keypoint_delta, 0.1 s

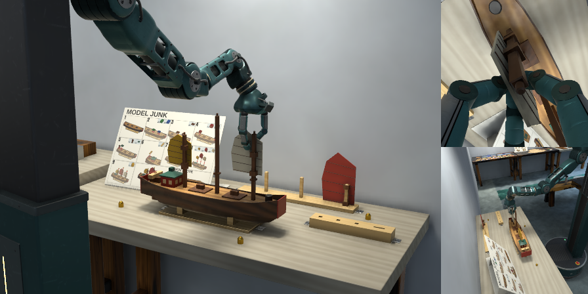R 85 389 1631, -4 100 -6, -100 -4 -1, 0, tips 0 -7 152, 9 5 153, -6 4 152. Base. Camera 1377, 0 24 97, 100 0 0

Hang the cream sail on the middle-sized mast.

R500509500505500500496500500t501512493i477488484m514496493 B500500500
